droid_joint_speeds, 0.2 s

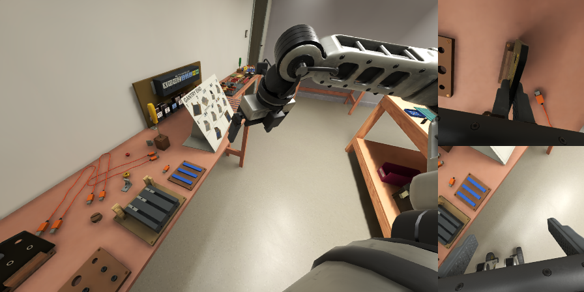R joints 114 70 -96 132 -91 87 -118, 387 -250 311, 37 0 -93, 0 -100 0, 110. L joints 62 71 -71 92 -99 82 -30, 428 423 115, 0 0 -100, 76 65 0, 8. Torso joints 480. Base. Camera 118 -34 542, 70 -31 -64, -41 -91 0

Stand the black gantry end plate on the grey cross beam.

[0.00, 0.00, 0.00, 0.00, 0.00, 0.00, 0.00, 0.00, 0.08, 0.03, 0.05, 0.04, 0.03, 0.13, 0.01, 1.00, 0.000, 0.000, 0.000, 0.00]
